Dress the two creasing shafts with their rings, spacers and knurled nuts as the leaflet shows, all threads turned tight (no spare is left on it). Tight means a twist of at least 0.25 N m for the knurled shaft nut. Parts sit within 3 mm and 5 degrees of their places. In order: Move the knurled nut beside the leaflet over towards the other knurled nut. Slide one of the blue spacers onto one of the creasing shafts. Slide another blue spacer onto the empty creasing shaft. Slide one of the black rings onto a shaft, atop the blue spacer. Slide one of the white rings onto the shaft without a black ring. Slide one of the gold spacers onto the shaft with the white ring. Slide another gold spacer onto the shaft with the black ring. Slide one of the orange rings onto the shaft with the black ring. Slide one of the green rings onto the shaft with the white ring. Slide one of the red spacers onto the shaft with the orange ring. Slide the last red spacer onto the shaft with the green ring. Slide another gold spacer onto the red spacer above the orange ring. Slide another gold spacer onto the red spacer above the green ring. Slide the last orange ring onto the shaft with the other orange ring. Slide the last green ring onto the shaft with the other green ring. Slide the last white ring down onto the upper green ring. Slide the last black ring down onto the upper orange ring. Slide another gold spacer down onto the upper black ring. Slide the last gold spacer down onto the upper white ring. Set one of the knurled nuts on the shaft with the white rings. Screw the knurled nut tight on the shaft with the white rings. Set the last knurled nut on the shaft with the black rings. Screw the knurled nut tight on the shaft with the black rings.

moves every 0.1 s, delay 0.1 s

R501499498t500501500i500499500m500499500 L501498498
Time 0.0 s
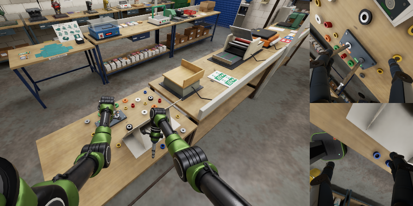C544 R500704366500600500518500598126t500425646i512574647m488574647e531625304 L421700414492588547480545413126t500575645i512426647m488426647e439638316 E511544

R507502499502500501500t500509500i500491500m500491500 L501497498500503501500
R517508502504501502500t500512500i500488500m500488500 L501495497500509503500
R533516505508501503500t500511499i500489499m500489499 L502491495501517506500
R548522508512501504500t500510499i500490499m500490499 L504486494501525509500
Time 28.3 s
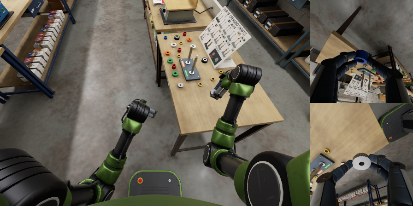C559 R581653364479598507457497410034t500473645i512525646m488525646e566652279 L493674346543585529426514566021t500520644i512481646m488483646e446658249 E500558

B498526499
B498522499
B498518500
B498514500
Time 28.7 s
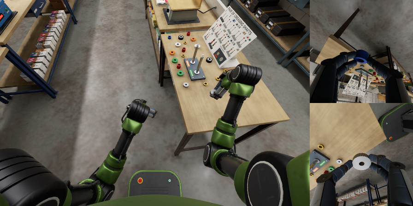C559 R581653364479598507457497410034t500473645i512525646m488525646e566652279 L493674346543585529426514566021t500520644i512481646m488483646e445658249 E500558

B499511500
B500507499
hold
hold
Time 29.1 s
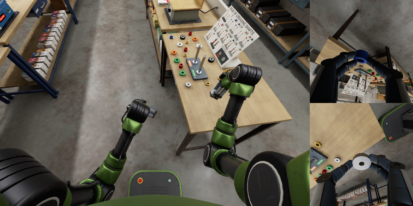C559 R581653364479598507457497410034t500473645i512525646m488525646e565652279 L493674346543585530426514566021t500520644i512481646m488483646e444658249 E500558

hold
hold
hold
hold
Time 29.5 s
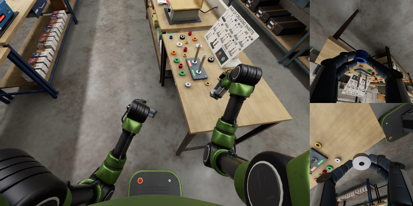C559 R581654363479597507457497410034t500473645i512525646m488525646e564652279 L493674346542586529426514566021t500520644i512481646m488483646e443658248 E500558

hold
hold
hold
hold
B502502498
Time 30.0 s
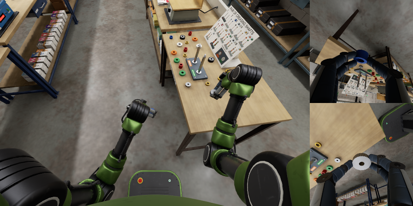C559 R581653364479597507457497410034t500473645i512525646m488525646e564652279 L493674346543586529426514566021t500520644i512481646m488483646e444658248 E500558

B505505494
B509509491
B513513487
B517516484
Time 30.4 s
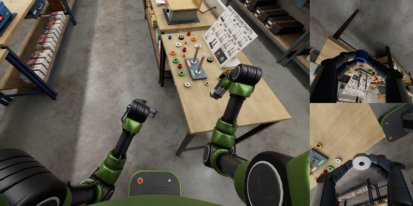C559 R581653364479597507457497410034t500473645i512525646m488525646e563652280 L493674346542586530426514566021t500520644i512481646m488483646e443658249 E500558

B521519480
B524522477
B527526474
B529529471
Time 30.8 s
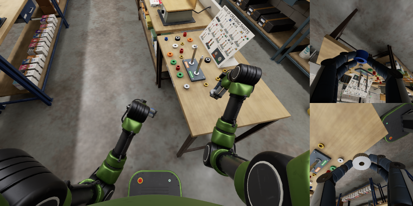C559 R581654364479597507457497410034t500473645i512525646m488525646e564652280 L493674346543586529426514566021t500520644i512481646m488483646e444658249 E500558

B533531468
B536534464
B539536462
B542539459
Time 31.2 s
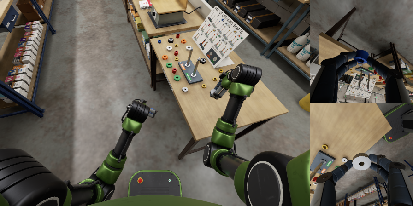C559 R581653364479597507457497410034t500473645i512525646m488525646e564652280 L493674346543586530426514566021t500520644i512481646m488483646e444658249 E500558

B545541457
B547543454
B549545453
B551546451
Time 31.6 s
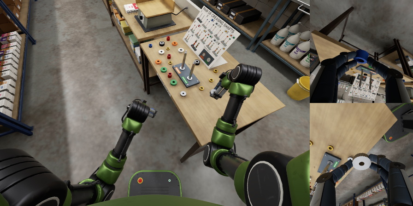C559 R581654364479597507457497410034t500473645i512525646m488525646e564652280 L493674346543586529426514566021t500520644i512481646m488483646e444658249 E500558

B553548449
B555549447
B556551446
B557551445
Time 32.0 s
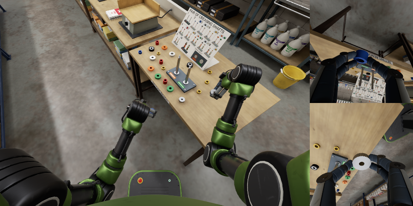C559 R581653364479597507457497410034t500473645i512525646m488525646e564652280 L493674346543586530426514566021t500520644i512481646m488483646e444658249 E500558

B558552445
B558552444
B558553444
B559553444
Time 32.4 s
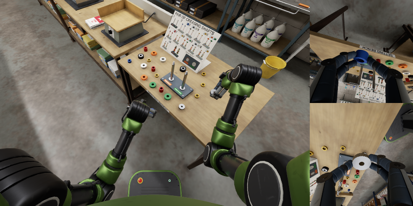C559 R581653364479597507457497410034t500473645i512525646m488525646e564652280 L493674346543586529426514566021t500520644i512481646m488483646e444658249 E500558

B559552444
B558552444
B557552445
B556551446
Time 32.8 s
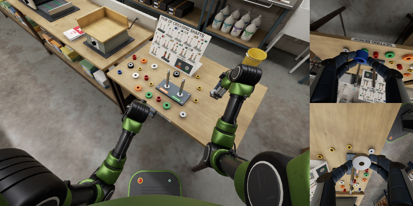C559 R581653364479597507457497410034t500473645i512525646m488525646e565652279 L493674346543586529426514566021t500520644i512481646m488483646e444658249 E500558

B555549447
B554548448
B553548449
B551546451
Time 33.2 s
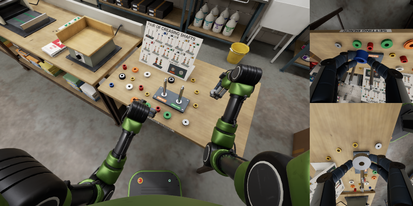C559 R581653364479597507457497410034t500473645i512525646m488525646e565652279 L493674346543586529426514566021t500520644i512481646m488483646e444658249 E500558

B548544453
B546542456
B543540458
B541538460
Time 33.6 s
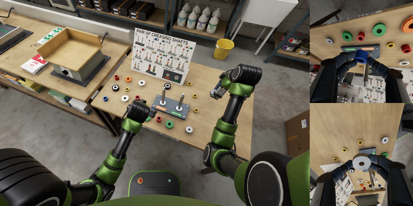C559 R581653363479597507457497410034t500473645i512525646m488525646e565652279 L493674346543586529426514566021t500520644i512481646m488483646e444658248 E500558

B538536463
B535533466
B532530469
B529527471
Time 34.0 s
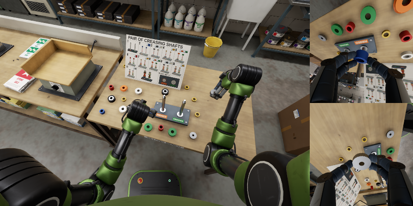C559 R581653363479597507457497410034t500473645i512525646m488525646e564652279 L493674346543586529426514566021t500520644i512481646m488483646e444658248 E500558

B526524474
B522521478
B518518482
B515515485
